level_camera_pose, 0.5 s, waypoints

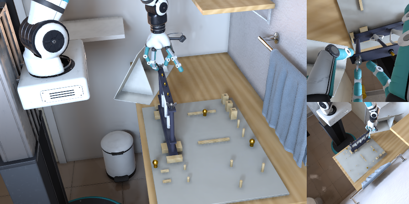R -9 642 1247, 0 100 0, -89 0 -46, 41, tips 0 -28 147, 112 -37 129, 16 23 146, -17 23 146, -112 -37 130. Camera 1635, -3 55 83, 100 6 0
R498660562500600500411500454041t500500500i500500500m500500500r500500500l500500500

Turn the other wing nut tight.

R498660562500600500415500447033t500507499m497497500r503496500
